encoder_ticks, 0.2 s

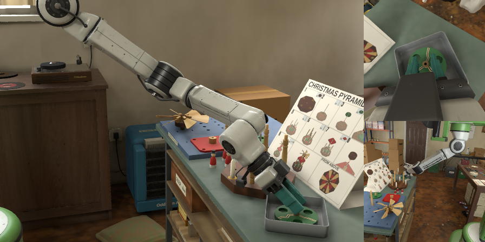R joints -18 52 78 63 -24 -40 -38, 990 -243 46, 70 -25 -67, -35 -94 0, 32. Torso joints 437. Base. Camera 752 -1243 571, -5 95 -30, 100 6 1
1848,2638,2935,2760,1780,1592,1619,32,437,0,0,2048

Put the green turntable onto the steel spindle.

1803,2657,2932,2851,1757,1522,1633,32,437,0,0,2048
